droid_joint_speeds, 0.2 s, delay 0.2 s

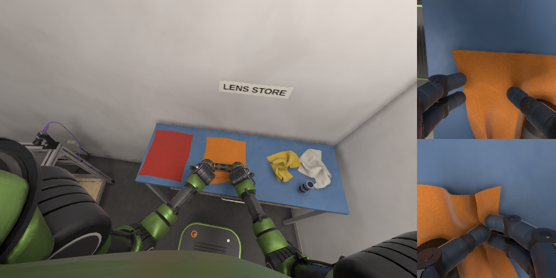R joints -26 -7 84 -24 -42 -141, 438 -78 856, 0 1 -100, -100 -1 0, 0, tips 0 -5 143, 12 7 145, -12 7 145. L joints -29 -10 90 -26 -47 -138, 418 75 875, 0 0 -100, 100 1 0, 44, tips 0 31 146, 12 -30 146, -12 -30 147. Torso joints 828. Base. Camera 99 11 1818, 51 9 -86, 17 -99 0

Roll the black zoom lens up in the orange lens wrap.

[0.00, 0.00, 0.00, 0.00, 0.00, 0.00, 1.00, 0.000, 0.000, 0.000, 0.000, 0.000, 0.000, 0.000, 0.000, 0.000, 0.01, 0.04, -0.14, -0.03, 0.09, 0.04, 0.65, 0.000, 0.000, 0.000, 0.000, 0.000, 0.000, 0.000, 0.000, 0.000, 0.000, 0.000, 0.000, 0.00]
